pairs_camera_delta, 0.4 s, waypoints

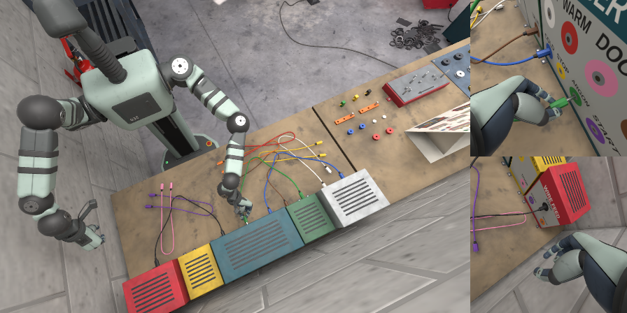R -473 265 771, -28 5 96, 48 88 9, 12, tips 12 22 104, 13 56 105, 5 37 63, -8 34 56. L 43 273 997, -4 90 44, -83 21 -51, 4, tips 14 -27 104, 13 -49 106, 5 -38 53, -8 -36 46. Base. Camera 1092, -8 -35 -93

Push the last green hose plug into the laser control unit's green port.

R: position x=+0 y=+0 z=+0 grip=+1 thumb thumb_x=+0 thumb_y=+0 thumb_z=+0 index index_x=+0 index_y=+0 index_z=+0 middle middle_x=+0 middle_y=+0 middle_z=+0 ring ring_x=+0 ring_y=+0 ring_z=+0 | L: position x=+4 y=+11 z=-6 rotation rx=-0.3 ry=+0.0 rz=-0.1 grip=-4 thumb thumb_x=+2 thumb_y=-14 thumb_z=-5 index index_x=+2 index_y=+14 index_z=-5 middle middle_x=+0 middle_y=+0 middle_z=+0 ring ring_x=+0 ring_y=+0 ring_z=+0 | base forward=+0 left=+0 turn_left=+0.0
